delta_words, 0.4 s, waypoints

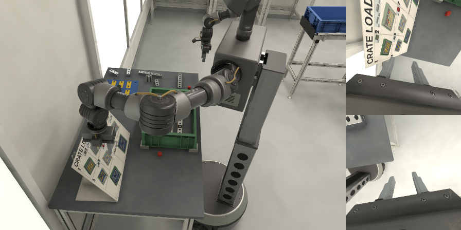R 276 986 1681, 0 100 0, -2 0 100, 46. L -238 799 630, 0 100 0, 100 0 -3, 46. Base. Camera 1096, 3 68 73, 100 -5 0

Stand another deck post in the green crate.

R right 1 tipaway 0 L right 2 up 1 tipaway 0 B584493402
